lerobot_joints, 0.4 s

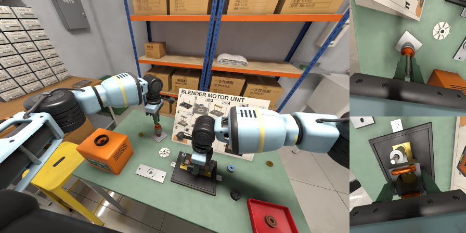R joints 119 15 -109 98 92 -72 -2, 454 -25 869, -1 -1 -100, 99 -11 -1, 58. L joints 114 26 -94 65 91 -86 -57, 627 206 923, -1 0 -100, -99 10 1, 11. Torso joints 426. Base. Head 12 40. Camera 187 17 1345, 75 15 -64, 20 -98 0
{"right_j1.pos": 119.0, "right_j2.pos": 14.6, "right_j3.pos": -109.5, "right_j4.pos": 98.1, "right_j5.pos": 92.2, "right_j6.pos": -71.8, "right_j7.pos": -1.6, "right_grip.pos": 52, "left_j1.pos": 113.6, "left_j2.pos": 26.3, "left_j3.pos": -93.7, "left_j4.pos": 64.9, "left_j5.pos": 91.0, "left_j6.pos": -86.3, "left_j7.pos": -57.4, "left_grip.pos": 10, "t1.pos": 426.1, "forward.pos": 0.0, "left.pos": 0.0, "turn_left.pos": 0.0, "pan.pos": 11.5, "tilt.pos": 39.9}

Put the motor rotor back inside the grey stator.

{"right_j1.pos": 118.0, "right_j2.pos": 14.3, "right_j3.pos": -109.9, "right_j4.pos": 97.4, "right_j5.pos": 91.3, "right_j6.pos": -71.3, "right_j7.pos": -1.5, "right_grip.pos": 43, "left_j1.pos": 113.6, "left_j2.pos": 26.3, "left_j3.pos": -93.7, "left_j4.pos": 64.7, "left_j5.pos": 90.9, "left_j6.pos": -86.2, "left_j7.pos": -57.5, "left_grip.pos": 0, "t1.pos": 426.0, "forward.pos": -0.2, "left.pos": -0.1, "turn_left.pos": 0.0, "pan.pos": 11.5, "tilt.pos": 39.9}
